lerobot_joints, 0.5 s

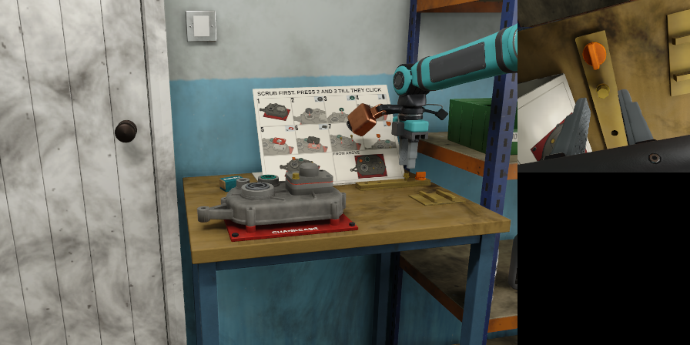R joints 18 8 94 0 77 -84, 708 -209 67, 0 1 -100, -91 41 0, 32. Camera -39 819 360, 79 -56 -25, -58 -81 -2
{"j1.pos": 18.0, "j2.pos": 8.4, "j3.pos": 94.4, "j4.pos": 0.4, "j5.pos": 76.9, "j6.pos": -83.9, "grip.pos": 29}

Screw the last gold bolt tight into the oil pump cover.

{"j1.pos": 17.9, "j2.pos": 8.4, "j3.pos": 94.6, "j4.pos": 0.2, "j5.pos": 76.8, "j6.pos": -84.5, "grip.pos": 29}
